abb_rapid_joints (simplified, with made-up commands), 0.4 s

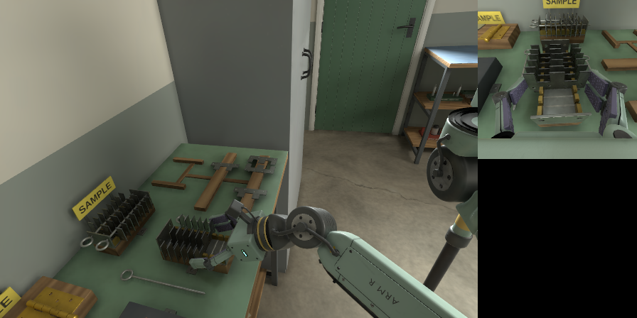R joints -100 79 90 136 138 47 -46, 728 160 902, 89 -6 -45, -7 -100 0, 99. Torso joints 618. Base. Camera 517 494 1356, 28 -80 -54, -96 -28 -9
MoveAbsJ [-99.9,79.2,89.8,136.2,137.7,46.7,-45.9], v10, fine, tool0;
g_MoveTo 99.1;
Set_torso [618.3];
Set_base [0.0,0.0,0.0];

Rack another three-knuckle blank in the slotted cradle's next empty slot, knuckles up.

MoveAbsJ [-99.9,78.7,90.1,136.1,138.3,46.7,-45.8], v10, fine, tool0;
g_MoveTo 112.3;
Set_base [0.2,0.1,0.0];
